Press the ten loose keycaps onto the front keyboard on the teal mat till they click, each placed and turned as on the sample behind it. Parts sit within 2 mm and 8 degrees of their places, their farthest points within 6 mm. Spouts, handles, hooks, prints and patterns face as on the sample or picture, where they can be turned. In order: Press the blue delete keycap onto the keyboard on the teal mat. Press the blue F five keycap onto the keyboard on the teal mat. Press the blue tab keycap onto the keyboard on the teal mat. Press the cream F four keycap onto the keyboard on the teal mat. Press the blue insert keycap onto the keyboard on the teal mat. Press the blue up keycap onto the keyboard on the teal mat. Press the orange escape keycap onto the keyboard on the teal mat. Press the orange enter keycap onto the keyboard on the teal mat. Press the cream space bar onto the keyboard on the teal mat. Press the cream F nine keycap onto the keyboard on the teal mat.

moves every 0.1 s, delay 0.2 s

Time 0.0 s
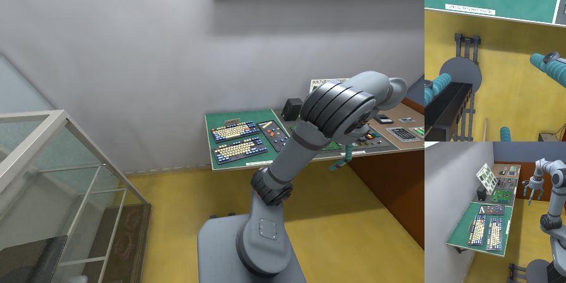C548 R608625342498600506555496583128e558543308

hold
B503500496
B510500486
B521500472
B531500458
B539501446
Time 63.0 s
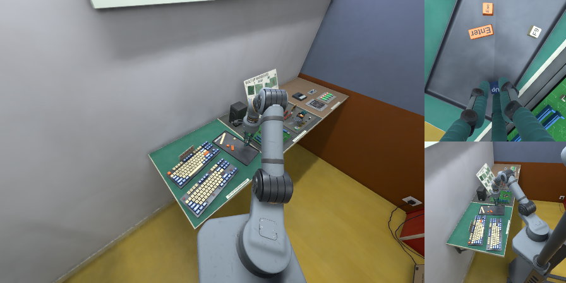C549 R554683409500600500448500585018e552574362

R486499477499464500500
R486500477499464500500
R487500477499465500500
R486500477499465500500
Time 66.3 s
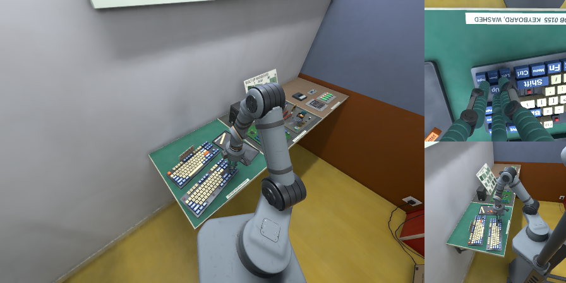C548 R527689365500600500486500401018e537560342

hold
R500500500
R500499500
R500497500
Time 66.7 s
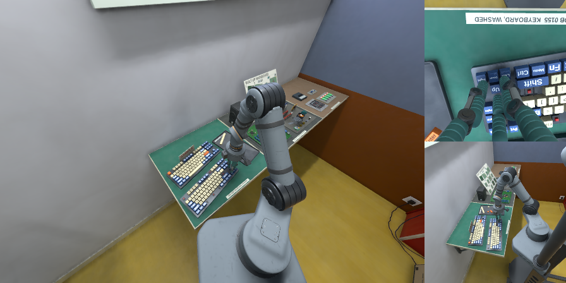C548 R527689365500600500486500401023e537560342

R500497500
hold
hold
R499500501500500500477
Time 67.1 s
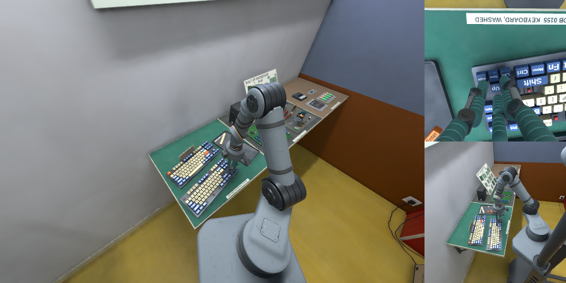C548 R527688365500600500486500401023e538559342

R498500501
R498500501
R499501501
R500504500
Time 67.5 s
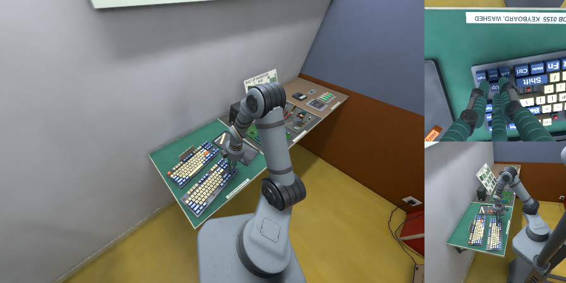C548 R526688365500600500486500401015e537559342

R500508500
R500510500
R500510500
hold
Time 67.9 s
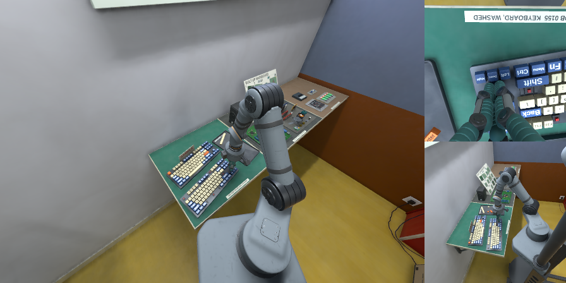C548 R526689365500600500486500401002e537561343

R500510501
hold
hold
R500502501
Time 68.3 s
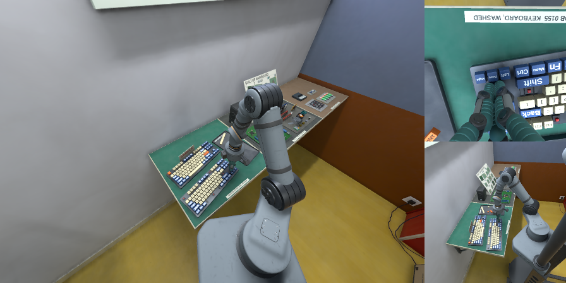C548 R526690366500600500486500401002e536561344

R500494501500500500521
R500487505500499500500
R501483510500498500500
R501484520500496500500
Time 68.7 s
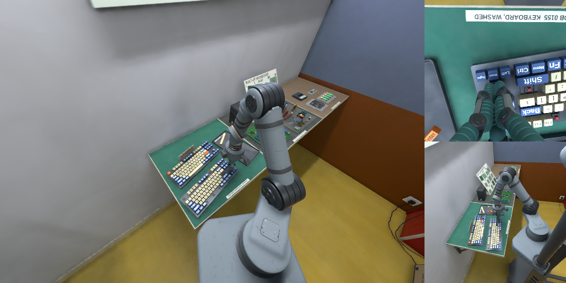C549 R526688365500600499486500401004e537560342

R500487531500494500500
R499493539500492500500
R499498543501491500500
R500503544501491500500
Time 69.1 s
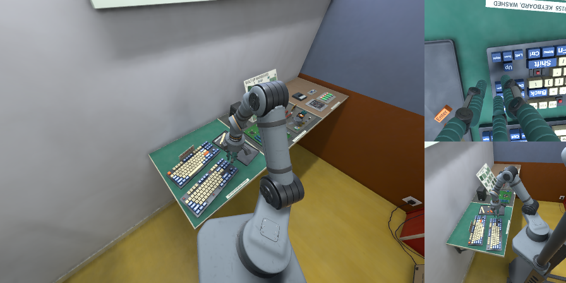C548 R526681376500600499493499400027e539558342

R500506544500490500500
R499510544501490500500
R499512545501491500500
R500513541501492499500
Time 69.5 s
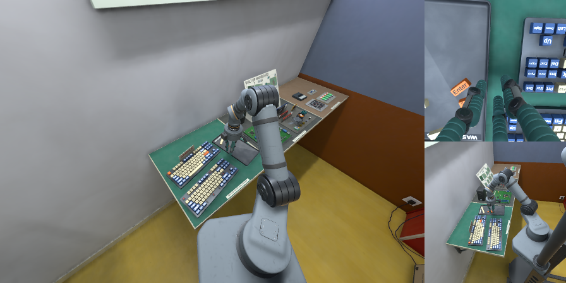C548 R526683395500600499508499400027e538566353

R500513536502493500500
R499510526502494500500
R500507517
R499504508501499500500
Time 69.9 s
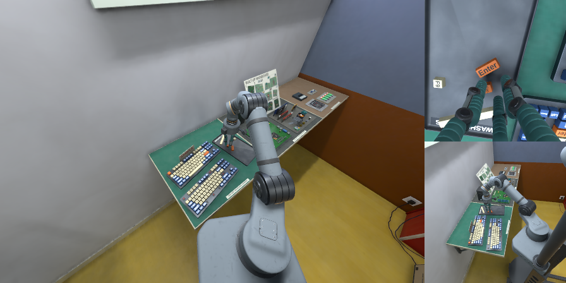C549 R526689411500600499520499402027e537579363

hold
hold
hold
R500503501
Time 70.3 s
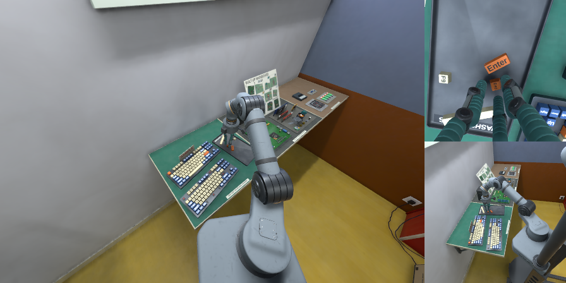C549 R525690414500600499522499402027e536583366

R499507501
R499508500
R499507500
hold
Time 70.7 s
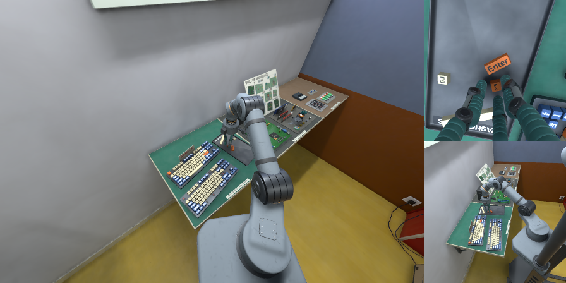C548 R525692415500600500522500402027e536584366

R500501500
R500500500500499500487
hold
R500501500
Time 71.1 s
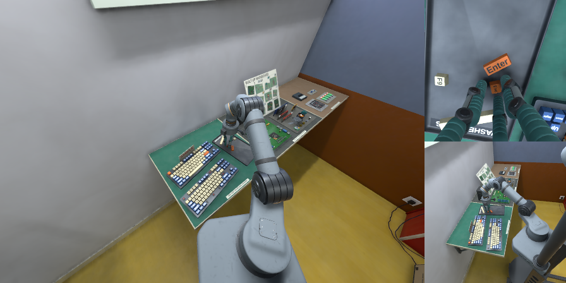C548 R525693415500600500522500402027e535585367

hold
hold
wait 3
R500494500
R500487499500501500500
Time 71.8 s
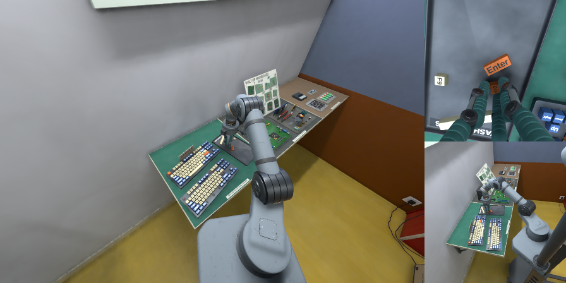C548 R525694415500600500523500403018e535585367

R497482495500503500500
R493481489500506500500
R486484480500512500500
R480487471500518500500
